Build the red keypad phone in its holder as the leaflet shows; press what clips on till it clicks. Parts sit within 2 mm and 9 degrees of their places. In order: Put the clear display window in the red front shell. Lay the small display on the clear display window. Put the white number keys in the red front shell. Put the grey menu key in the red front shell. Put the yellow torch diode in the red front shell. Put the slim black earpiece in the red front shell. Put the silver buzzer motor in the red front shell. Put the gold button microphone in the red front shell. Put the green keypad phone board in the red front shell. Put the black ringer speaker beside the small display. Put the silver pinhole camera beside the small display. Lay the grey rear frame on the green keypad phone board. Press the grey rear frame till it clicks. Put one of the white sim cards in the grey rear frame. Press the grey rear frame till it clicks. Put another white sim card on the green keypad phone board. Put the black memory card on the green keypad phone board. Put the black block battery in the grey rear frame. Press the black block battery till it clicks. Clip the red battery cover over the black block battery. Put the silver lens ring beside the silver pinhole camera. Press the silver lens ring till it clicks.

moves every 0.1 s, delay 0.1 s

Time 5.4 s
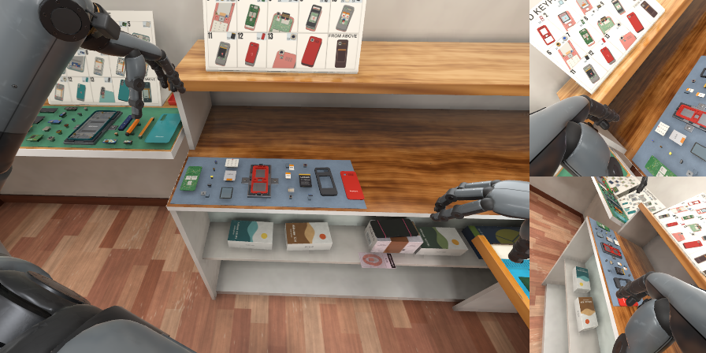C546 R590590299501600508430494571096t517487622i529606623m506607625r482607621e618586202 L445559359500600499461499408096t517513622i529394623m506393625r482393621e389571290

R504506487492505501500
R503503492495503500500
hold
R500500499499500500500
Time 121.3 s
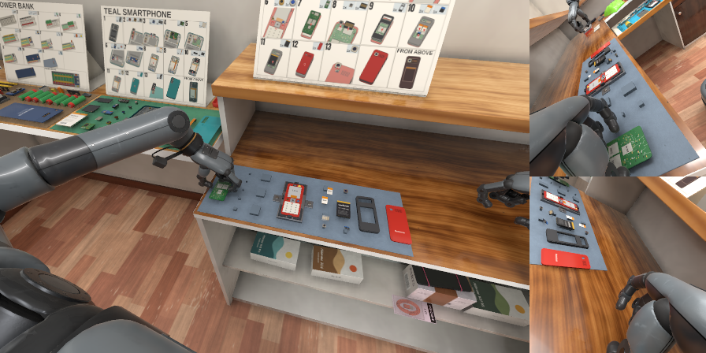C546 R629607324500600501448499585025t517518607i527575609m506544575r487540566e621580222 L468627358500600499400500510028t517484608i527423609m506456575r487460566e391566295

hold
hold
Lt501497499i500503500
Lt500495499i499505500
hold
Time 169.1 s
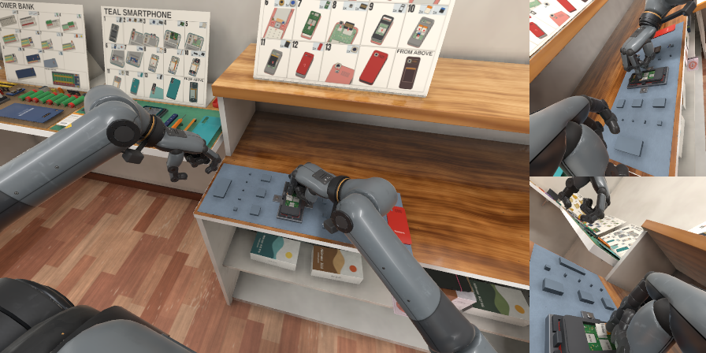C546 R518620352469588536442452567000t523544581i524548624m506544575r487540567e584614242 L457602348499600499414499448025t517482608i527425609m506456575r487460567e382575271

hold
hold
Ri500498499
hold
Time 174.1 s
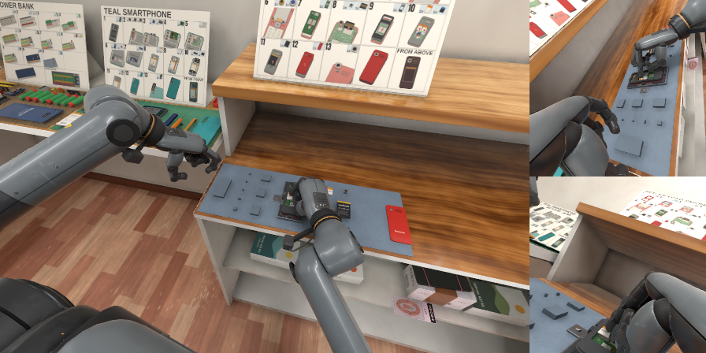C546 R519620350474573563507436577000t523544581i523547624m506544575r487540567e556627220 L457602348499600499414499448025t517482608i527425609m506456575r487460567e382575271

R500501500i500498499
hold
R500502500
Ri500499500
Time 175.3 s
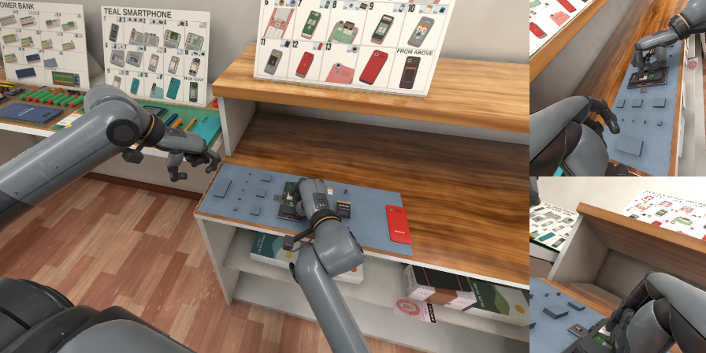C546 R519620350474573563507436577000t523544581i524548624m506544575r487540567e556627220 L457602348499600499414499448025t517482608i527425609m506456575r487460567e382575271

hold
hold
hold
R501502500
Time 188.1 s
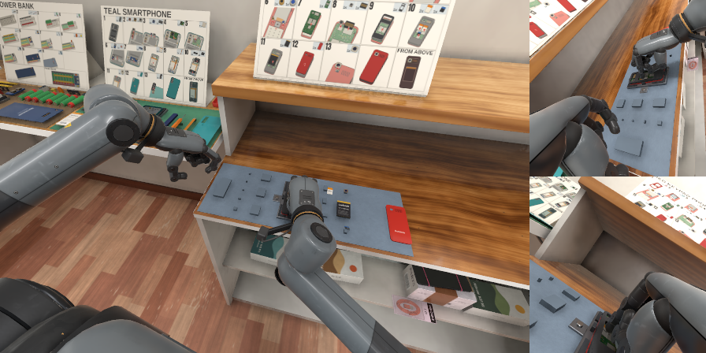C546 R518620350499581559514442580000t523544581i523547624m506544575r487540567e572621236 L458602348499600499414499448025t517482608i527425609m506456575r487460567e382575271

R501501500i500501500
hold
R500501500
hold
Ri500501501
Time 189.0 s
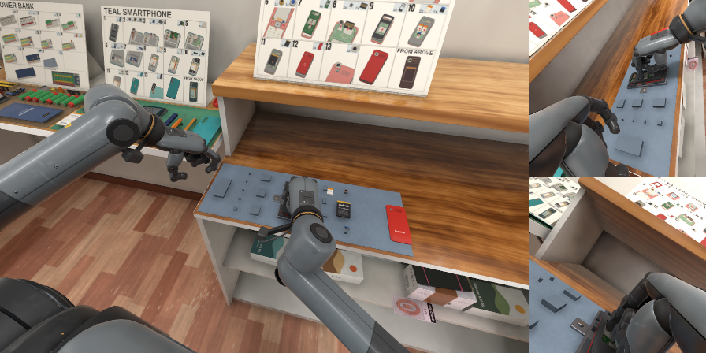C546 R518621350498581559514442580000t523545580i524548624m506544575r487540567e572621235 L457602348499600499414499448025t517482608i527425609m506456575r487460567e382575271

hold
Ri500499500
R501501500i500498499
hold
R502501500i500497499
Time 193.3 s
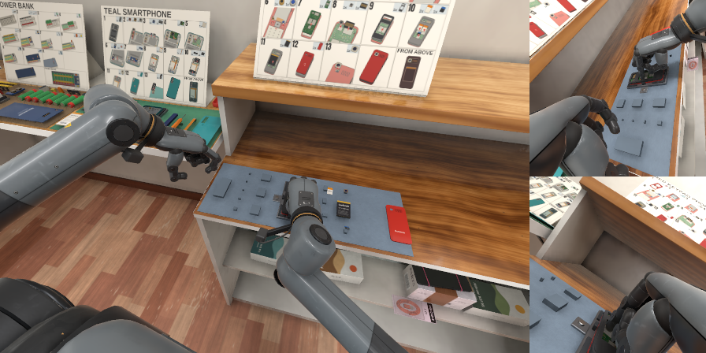C546 R518621349499581559514442580000t523544580i524549624m506544575r487540567e572621235 L457602348499600499414499448025t517482608i527425609m506456575r487460567e382575271

R501501500i500498499
hold
R502501499i500497499
hold
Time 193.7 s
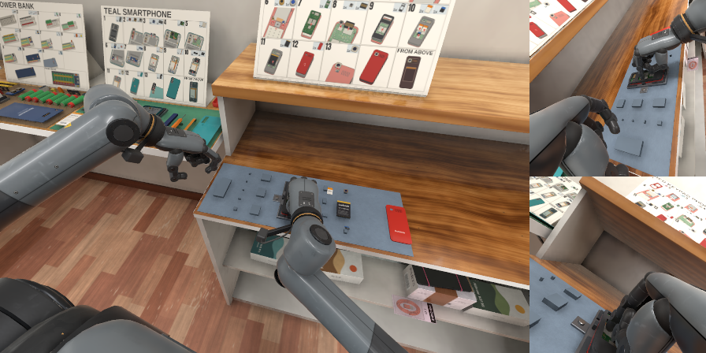C546 R518621349498581559514442580000t523545580i524548624m506544575r487540567e572621235 L457602348499600499414499448025t517482608i527425609m506456575r487460567e382575271

R502500500i500499500
R502501500i500497499
hold
R501500500
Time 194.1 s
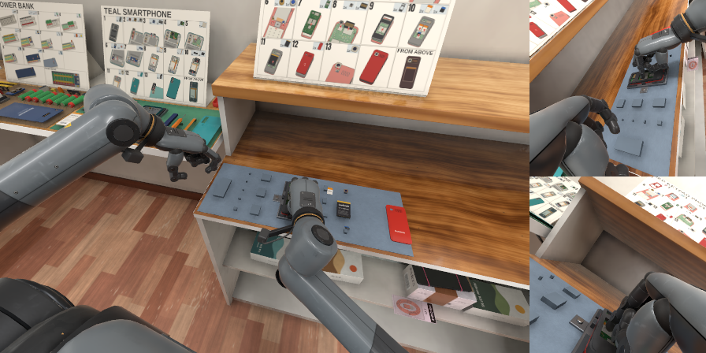C546 R519621349498581559514442580000t523544580i524548624m506544575r487540567e572621234 L457602348499600499414499448025t517482608i527425609m506456575r487460567e382575271

R501500500i500497499
hold
Ri500497499
hold
Ri500496499
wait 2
R500500500i500497499
R500497500i500496499
R500493499i500497499
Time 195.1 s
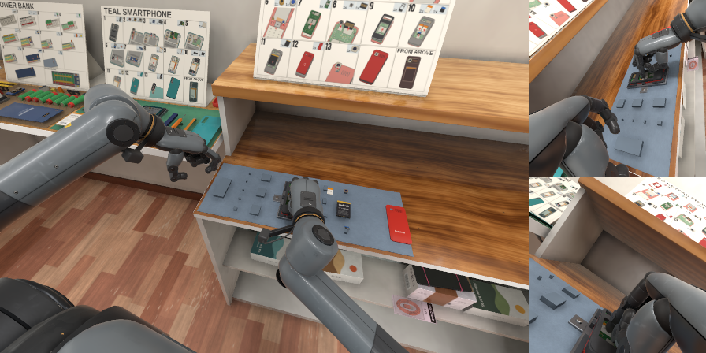C546 R519621349499581559514442580000t523544580i523547624m506544575r487540567e572621234 L457602348499600499414499448025t517482608i527425609m506456575r487460567e382575271

R500492500499496499500i500498499
R501495501496490497500i500501500
R501497501494486496500
R501498501494485495500i500501500
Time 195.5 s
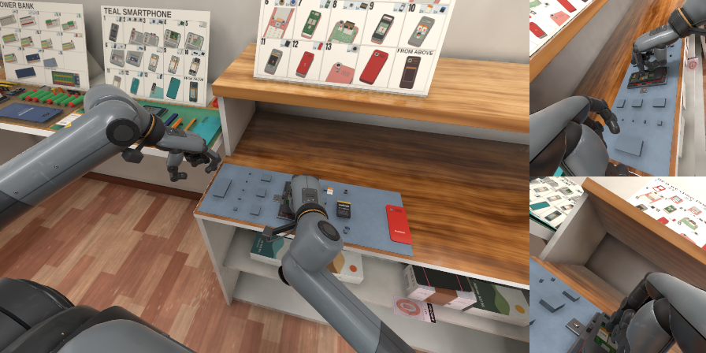C546 R519619349496583556504445583000t523544581i523547624m506544575r487540567e577619237 L458602348499600499414499448025t517482608i527425609m506456575r487460567e382575271

R500497501494484495500
R500498501494484495500
R501498502493485495500
R501498502493485495500e526474517
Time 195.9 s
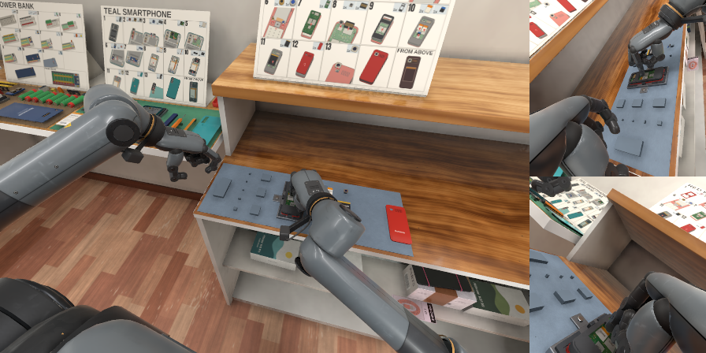C546 R519618349490588546480453586000t523544581i523547624m506544575r487540567e588611242 L457602348499600499414499448025t517482608i527425609m506456575r487460567e382575271

R501498501494484495500
R500498501494484495500
R500498501493485495500
R500498501493485495500
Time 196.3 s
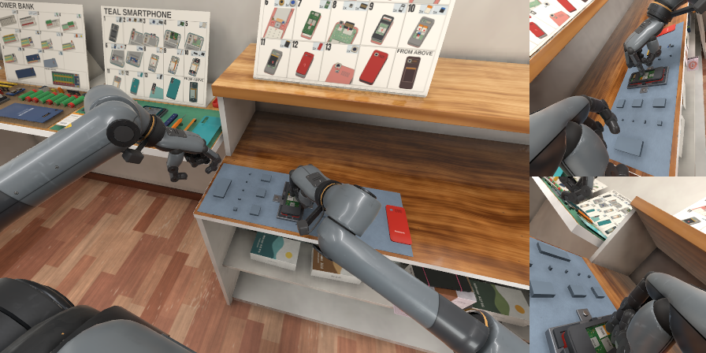C546 R518618349488593535457463582000t523544581i523547624m506544575r487540567e597600250 L457602348499600499414499448025t517482608i527425609m506456575r487460567e382575271

R500498501493484495500
R500498501493484496500
R500498502493485496500
R500498502493485495500
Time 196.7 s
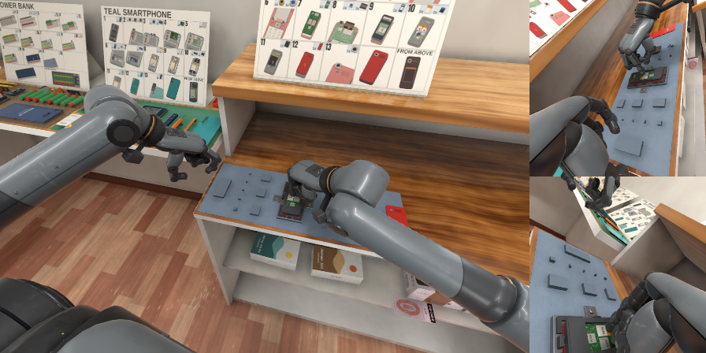C546 R518617349489597523436475573000t523544581i523547624m506544575r487540567e602587257 L457602348499600499414499448025t517482608i527425609m506456575r487460567e382575271

R500498502494485495500
R499499501494485495500
R499499501493485495500
R499498501493484495500
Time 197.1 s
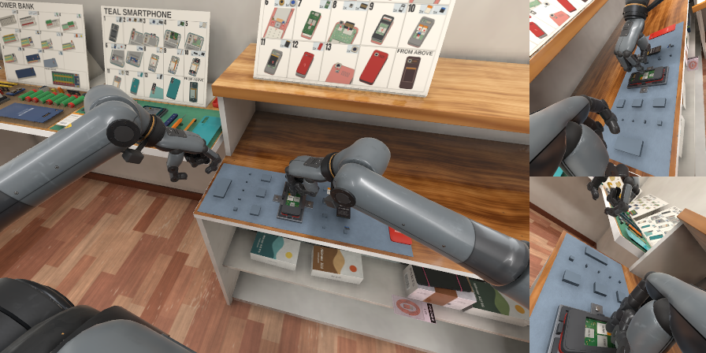C546 R518617350492599512420487558000t523544581i523547624m506544575r487540567e601577264 L457602348499600499414499448025t517482608i527425609m506456575r487460567e382575271

R499498501493484495500
R499498501493485495500
R499498500495488496500
hold
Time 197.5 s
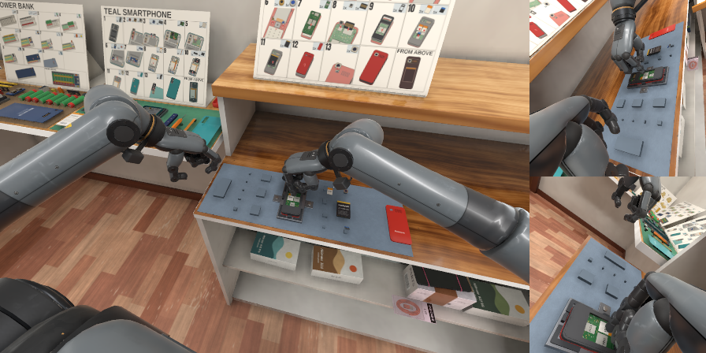C546 R518616350498600501408498539000t523544581i523547624m506544575r487540567e595572271 L457602348499600499414499448025t517482608i527425609m506456575r487460567e382575271

R500499500
hold
hold
hold
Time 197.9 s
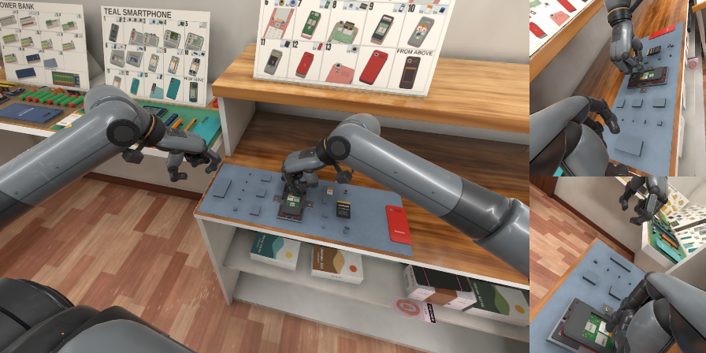C546 R518616350499600501407499537000t523544581i523547624m506544575r487540567e595572271 L457602348499600499414499448025t517482608i527425609m506456575r487460567e382575271

Rt500501502i500504502
Rt499499516i501518504
Rt497482537i503534505
Rt494453539i504544501
Rt495449525i504541496
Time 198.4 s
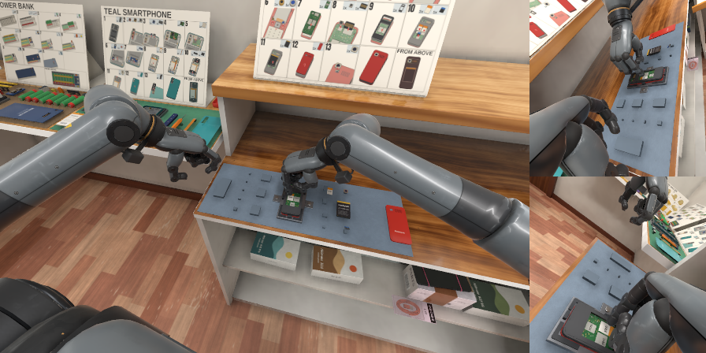C546 R518616350499600501407499537004t521537607i526572629m506544575r487540567e595572271 L457602348499600499414499448025t517482608i527425609m506456575r487460567e382575271

R500500500t497461507
Rt499481498
Rt500492498
hold
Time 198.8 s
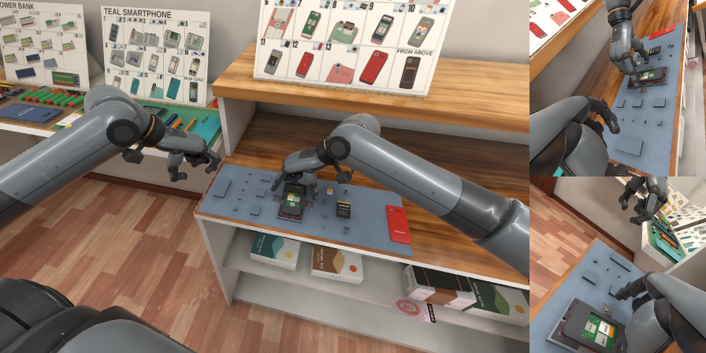C546 R518616350499600501407499537068t517489622i529604624m506544575r487540567e595572271 L457602348499600499414499448025t517482608i527425609m506456575r487460567e382575271

Rt500510501i500495501
Rt500516501i499489501
Rt500517496i499489501
Rt500514490i499489497
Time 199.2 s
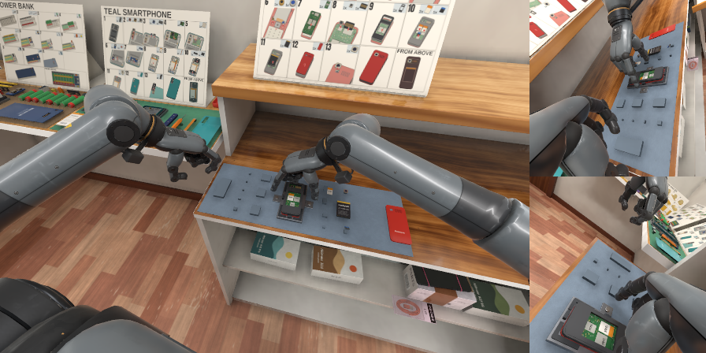C546 R518616350499600501407499537053t517500623i528596625m506544575r487540567e595572271 L457602348499600499414499448025t517482608i527425609m506456575r487460567e382575271

Rt500513485i499489491
Rt500511488i499488486
Rt500510494i499489487
Rt500509498i499490492
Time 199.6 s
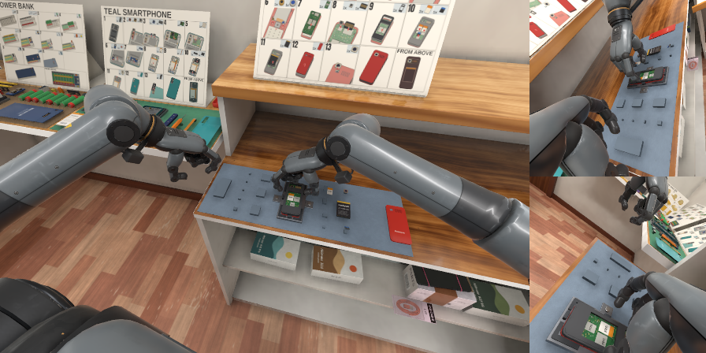C546 R518616350499600501407499537029t517516608i527580614m506544575r487540567e595572271 L457602348499600499414499448025t517482608i527425609m506456575r487460567e382575271

Rt500505499i499490497
Rt500503500i499494500
Ri500496500
hold
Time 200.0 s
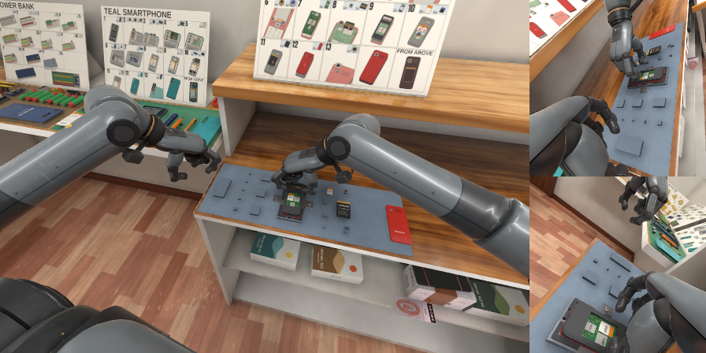C546 R518616350499600501407499537017t517523608i526570609m506544575r487540567e595572271 L457602348499600499414499448025t517482608i527425609m506456575r487460567e382575271

Rt500497500
Rt500501499i500496499m500500499r500500498
Rt500499500i500499500m500501500r500500499
Rt500503499i500497499m500500499r500500499
Rt500501500i500502500m500500501r500500501
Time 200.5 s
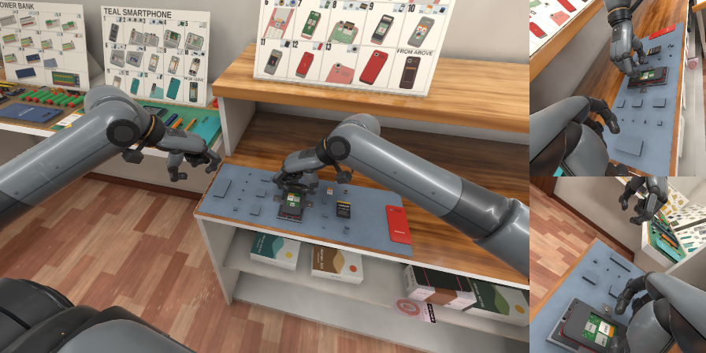C546 R518616350499600501407499537014t517524607i526566608m506544574r487540566e595572271 L457602348499600499414499448025t517482608i527425609m506456575r487460567e382575271

hold
hold
R500506500
R500511499
R500513499
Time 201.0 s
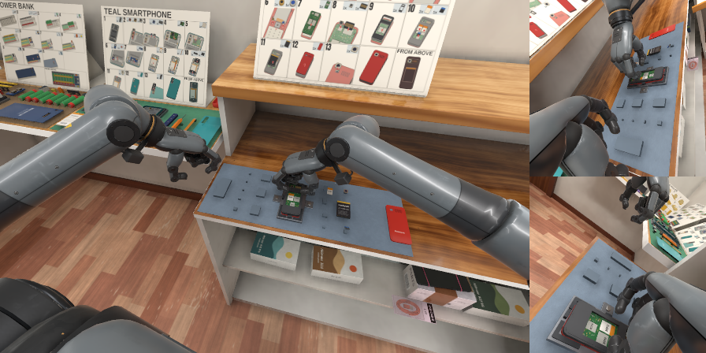C546 R518619350499600501407499537015t517524607i526569609m506544575r487540567e595573271 L457602348499600499414499448025t517482608i527425609m506456575r487460567e382575271

R500511500
R500509500
R500507500
R500507500
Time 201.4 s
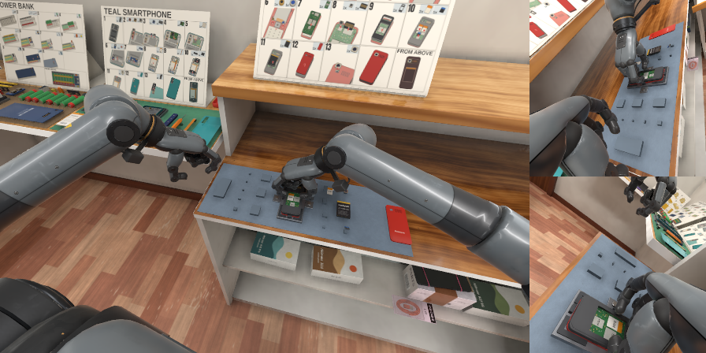C546 R518623350499600500407499537015t517524607i526569609m506544575r487540567e594575271 L457602348499600499414499448025t517482608i527425609m506456575r487460567e382575271

R500509500
R500511500
R500514500t500499501i500500501
R500515500i500500502
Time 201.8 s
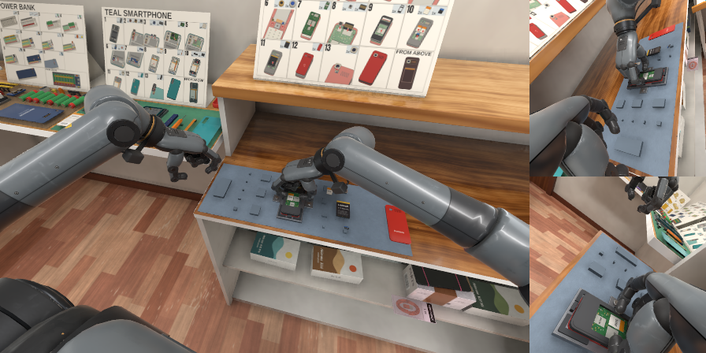C546 R518624351499600501407499537015t518524606i526569608m506544575r487540567e594575272 L457602348499600499414499448025t517482608i527425609m506456575r487460567e382575272

R501515500
Rt500501501i500500501m500500499
R501515500t500503500i500498500m500500497r500500498
Rt500505500i499495499r500500497
Rt500505500m500500497
R501513500m500500497r500500498
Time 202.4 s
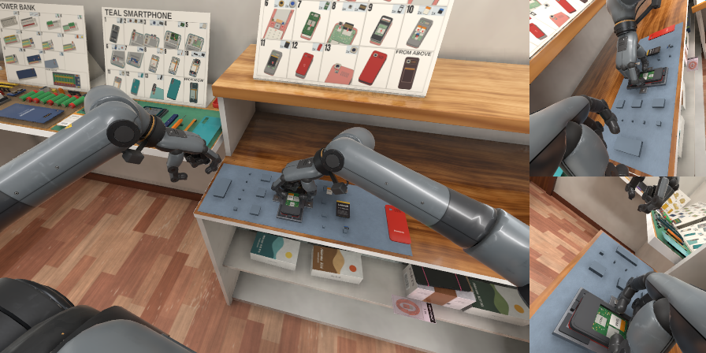C546 R518624351499600501407499537013t518526605i526567606m506544573r487540565e594576272 L457602348499600499414499448025t517482608i527425609m506456575r487460567e382575272

R501507500t500502502i500499501m500500499
R501501500t500498503i500503503m500500502r500500502e502496501
R500496500499500500500t500494503i501506503m500500504r500500503
R501493499r500500503
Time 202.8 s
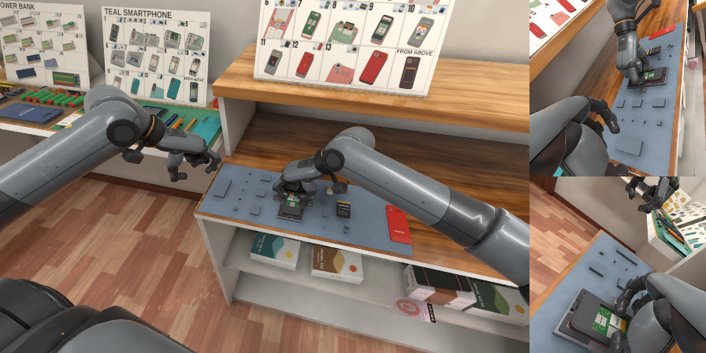C546 R518623350499600500407499537011t518527606i526566607m506544572r487540564e594574271 L457602348499600499414499448025t517482608i527425609m506456575r487460567e382575271

R501494499t500495501i501505501m500500502
Rt500498500i500501500
L501500500
hold
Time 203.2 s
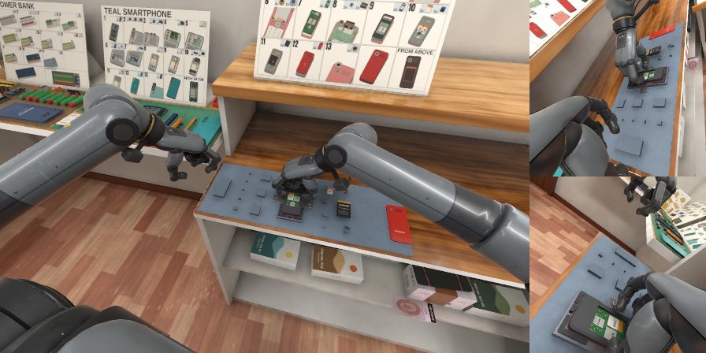C546 R518621350499600500407499537019t517521607i526571609m506544575r487540567e595573271 L458602348499600499414499448025t517482608i527425609m506456575r487460567e382575271

hold
hold
R505498501500508500500
R511496503500517500500
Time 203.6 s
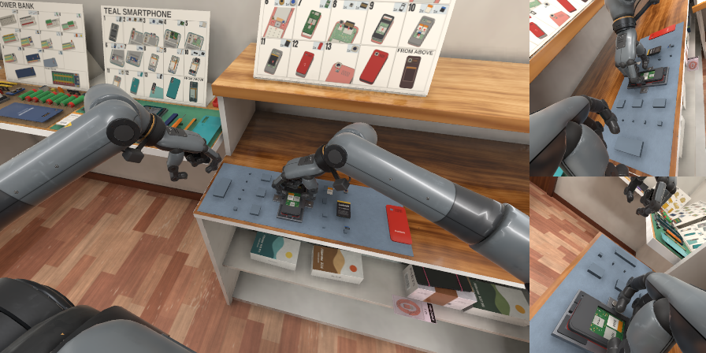C546 R519621350499600500409499541019t517521607i526571609m506544575r487540567e596573270 L458602348499600499414499448025t517482608i527425609m506456575r487460567e382575271

R517495505500525500500
R520496506500529500500
R521497506500531500500 L499500500
R521498506500532500500
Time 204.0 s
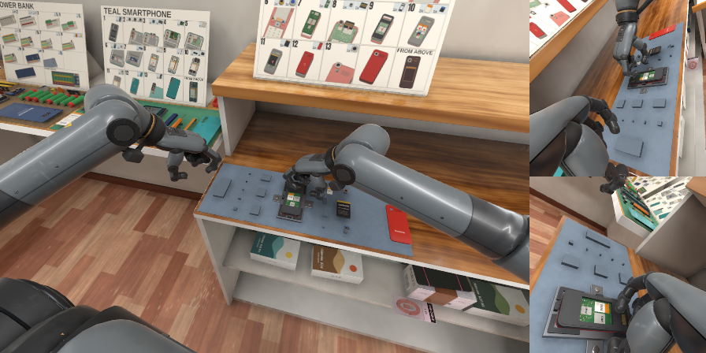C546 R527619352499600500433500574019t517521607i526571609m506544575r487540567e601573265 L458602348499600499414499448025t517482608i527425609m506456575r487460567e382575271

R520500506500532500500
R521500506500532500500
R521501506500533500500
R521502506500533499500
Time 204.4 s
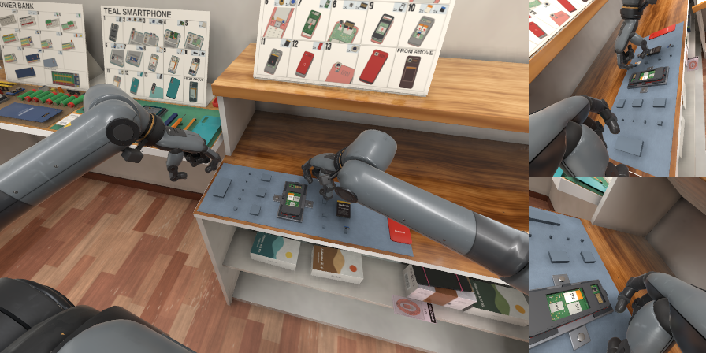C546 R536619355499600500475500597019t517521607i526571609m506544575r487540567e603577262 L457602348499600499414499448025t517482608i527425609m506456575r487460567e382575271

R520504506500532499500
R521504507500531500500e493505504
R518505506500527500500
R513506504500521499500
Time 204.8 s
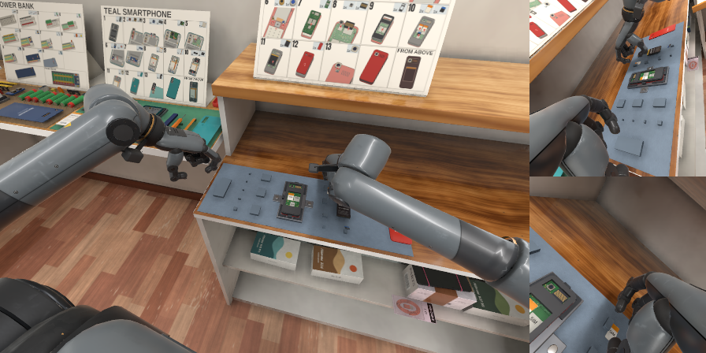C546 R545621358499600500520500598019t517521607i526571609m506544575r487540567e600580263 L457602348499600499414499448025t517482608i527425609m506456575r487460567e382575271

R507509501500511499500
R502510500
R501508500
R500503500500500500500
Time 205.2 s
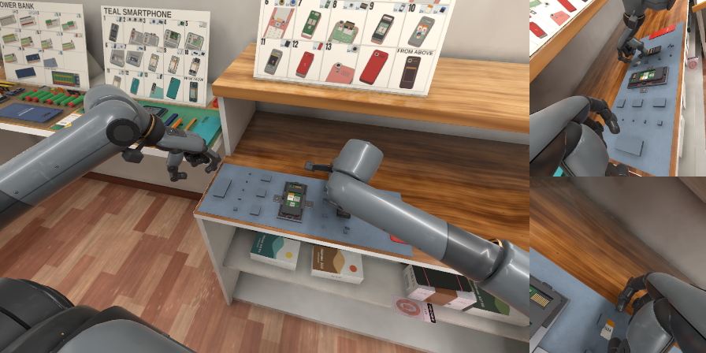C546 R547625358499600500530500596019t517521607i526571609m506544575r487540567e598582264 L457602348499600499414499448025t517482608i527425609m506456575r487460567e382575271

hold
hold
hold
R500503500
R500506501
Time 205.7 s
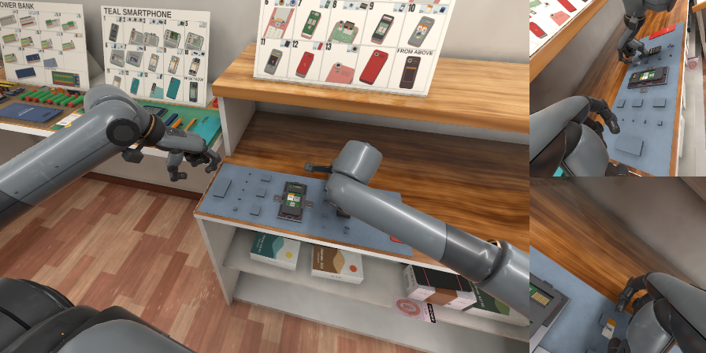C546 R547625358499600500530500596019t517521607i526571609m506544575r487540567e598582264 L457602348499600499414499448025t517482608i527425609m506456575r487460567e382575271

R500506500
R500505500500501500500
hold
hold
